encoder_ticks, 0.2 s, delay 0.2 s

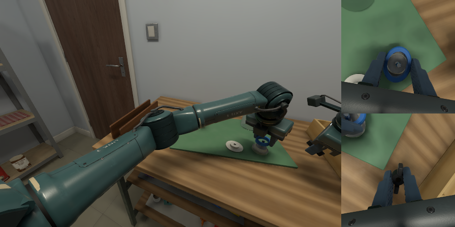R joints 93 55 -78 103 -105 88 -5, 535 -271 913, 42 -3 -91, 72 -60 35, 17. L joints 85 -11 -70 56 -118 81 27, 572 -157 884, 37 -27 -89, -59 -81 0, 41. Torso joints 243. Base. Camera 114 32 1197, 81 31 -50, 36 -93 0
3102,2674,1161,3225,856,3054,1987,17,3018,1925,1252,2686,701,2964,2359,41,243,0,0,2048

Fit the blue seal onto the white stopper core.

3102,2674,1161,3225,856,3054,1987,9,3000,1930,1240,2695,692,2950,2365,40,243,0,0,2048
